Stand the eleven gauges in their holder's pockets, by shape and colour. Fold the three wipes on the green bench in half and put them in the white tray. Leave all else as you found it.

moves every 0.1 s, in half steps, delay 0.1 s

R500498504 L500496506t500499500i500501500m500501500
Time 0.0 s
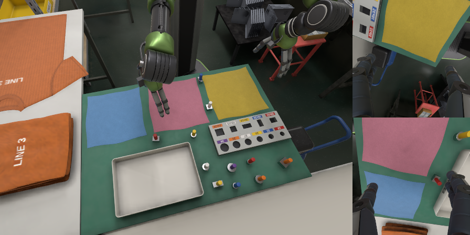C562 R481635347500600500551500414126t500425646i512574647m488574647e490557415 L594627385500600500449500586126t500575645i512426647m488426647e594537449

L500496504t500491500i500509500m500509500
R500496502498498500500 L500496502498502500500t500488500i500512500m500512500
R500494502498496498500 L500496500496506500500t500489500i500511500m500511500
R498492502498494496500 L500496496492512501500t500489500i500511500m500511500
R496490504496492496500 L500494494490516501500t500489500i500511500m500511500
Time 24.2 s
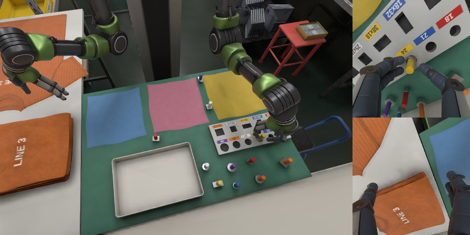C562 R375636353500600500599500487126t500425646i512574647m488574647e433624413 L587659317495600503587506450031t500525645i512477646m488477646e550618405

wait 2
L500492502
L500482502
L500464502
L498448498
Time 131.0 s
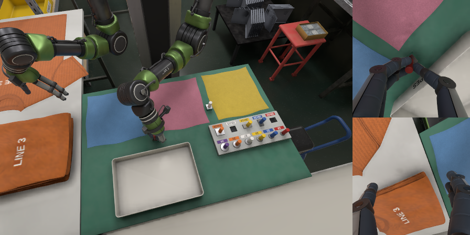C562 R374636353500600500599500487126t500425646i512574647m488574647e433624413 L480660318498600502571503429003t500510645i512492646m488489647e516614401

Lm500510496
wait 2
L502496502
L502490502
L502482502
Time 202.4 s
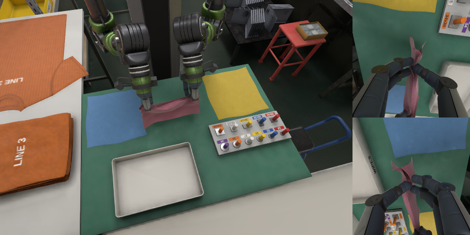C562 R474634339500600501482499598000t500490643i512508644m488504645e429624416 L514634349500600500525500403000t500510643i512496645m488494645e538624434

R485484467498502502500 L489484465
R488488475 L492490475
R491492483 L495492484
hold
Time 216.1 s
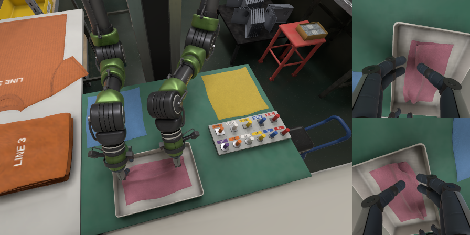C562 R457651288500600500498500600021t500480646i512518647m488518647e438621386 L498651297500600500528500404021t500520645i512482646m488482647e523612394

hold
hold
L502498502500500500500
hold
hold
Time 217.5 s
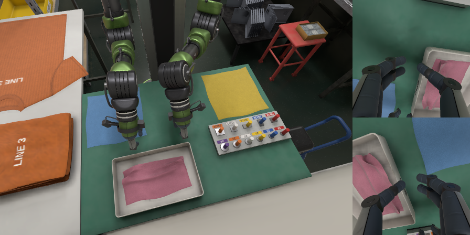C562 R464649314499600499497501600021t500480646i512518647m488518647e445621411 L505649323501600500528500404021t500520645i512482646m488482647e530612418

B497507500
B501516500
B501531500
B499545500
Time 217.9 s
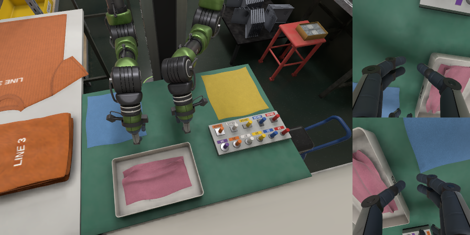C562 R468651316500600500497500600021t500480646i512518647m488518647e453620416 L509651326501600501528501404021t500520645i512482646m488482647e537612423

B498555500
B498559500
B499558499
B499551499
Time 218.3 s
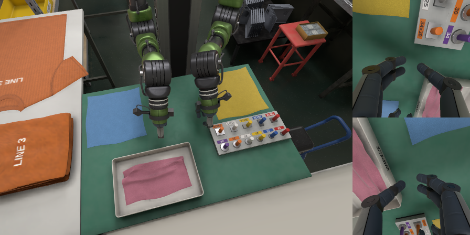C562 R490649323499600499497501600021t500480646i512518647m488518647e470621421 L531650333500600500528500404021t500520645i512482646m488482647e555612428

B500541500
B500528500
R494500502500500498500 B500514500
hold
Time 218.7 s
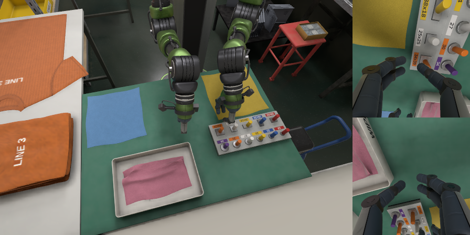C562 R508650327499600500498500600021t500480646i512518647m488518647e489621425 L549650336500600500528500404021t500520645i512482646m488482647e573612432

R494500502
hold
R502498502
hold
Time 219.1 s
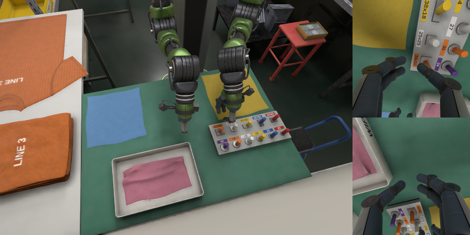C562 R507650327500600500498500600021t500480646i512518647m488518647e488621425 L547650336501600500528500404021t500520645i512482646m488482647e573612432

hold
hold
hold
R502498506t500498500i500502500m500502500 L502498506t500502500i500497500m500497500
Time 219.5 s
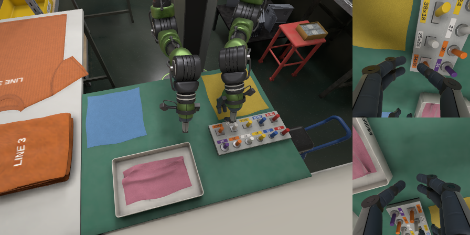C562 R508650327500600500498500600021t500480646i512518647m488518647e488621425 L548650337501600500528500404021t500520645i512482646m488482647e573612432

R507498511t500490500i500511500m500511500 L507498511t500511500i500489500m500489500
R517498519500498500500t500486500i500514500m500514500 L517498519t500514500i500486500m500486500
R524498528500496500500 L526498528i500488500
R533498537500494500500 L533498539
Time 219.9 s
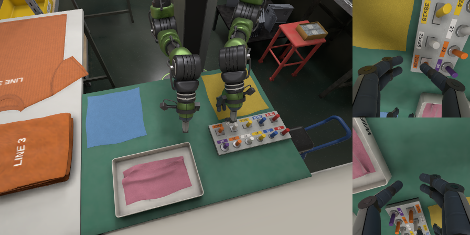C562 R508650328500600500497500600037t500472646i512526647m488526647e489621426 L549650338501600500528500404038t500528646i512474647m488473647e574613433

R539498545500492500500 L540498547
R546498554500492500500 L546500554
R550498558500492500500 L551500560
R553498562500492500500 L553500562
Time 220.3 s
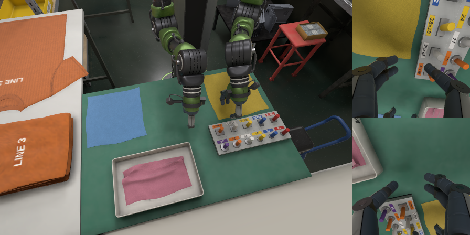C562 R515650335500600500493500600049t500466646i512532647m488532647e489622432 L556650345501600500528500404050t500534646i512467647m488467647e578617442

R555500565500490500500 L555498567500502500500
R555502565500490500500 L557500567
R555504565500490500500 L557502567
R555506565500492500500 L557506567
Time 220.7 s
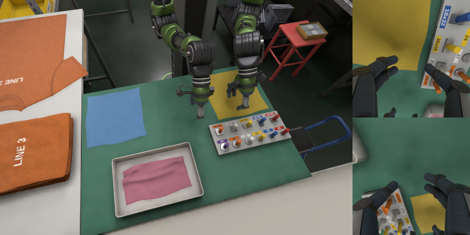C562 R522650344500600500489500599049t500466646i512532647m488532647e488623437 L563650354500600500527500404050t500534645i512467647m488467647e582620450

R555508565500492500500 L557508565
R555512565500490500500 L555510565
R553514564502490500500 L555514565
R553518564502490498500 L553518564
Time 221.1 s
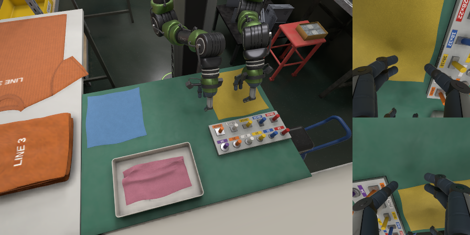C562 R531652354499600499484501599049t500466646i512532647m488532647e487624442 L572651364500600500527500404050t500534645i512467647m488467647e586623460

R551520562500490498500 L553520564
R551524562500492500500 L553522564
R551526562500492500500 L553524564500502500500
R551528562500492500500 L551526562
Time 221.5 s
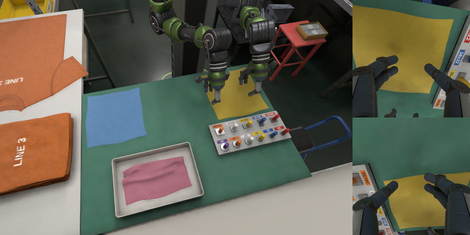C562 R540655365500600500478500598049t500466646i512532647m488532647e485624447 L582655375500600500527500404050t500534645i512467647m488467647e590624475

R550528558 L549530560
R542536549 L544536552
R533542541 L535542543
R520546528 L524546530
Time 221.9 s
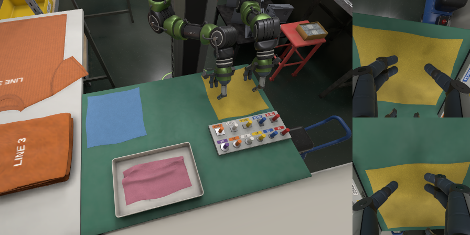C562 R548660373499600499476500597049t500466646i512532647m488532647e484624450 L589660384500600500526500403050t500534645i512467647m488467647e591624485

R511544517 L513544517
R505536508 L505536508
R502526504 L502526504
hold
